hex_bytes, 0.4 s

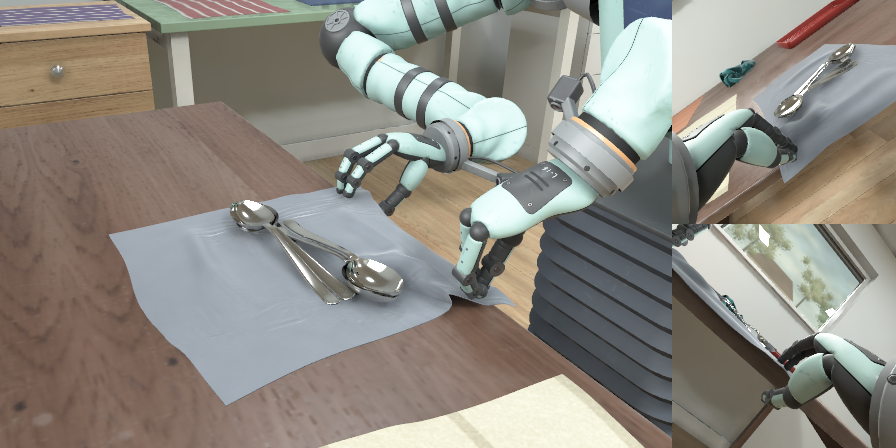R 32 300 666, -63 67 -39, -59 -74 -31, 41, tips 13 13 105, 18 66 105, 4 66 105. L 119 276 460, -12 97 22, 88 1 47, 0, tips 11 -35 105, 18 -42 105, 4 -43 104. Base. Camera 290, 0 44 90, 100 -1 0

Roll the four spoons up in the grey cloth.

80080080080080080083F8008008007F27FC7F480080080081C8437A38E97BA84396C7F68D48017FB7217F5800750800800800800
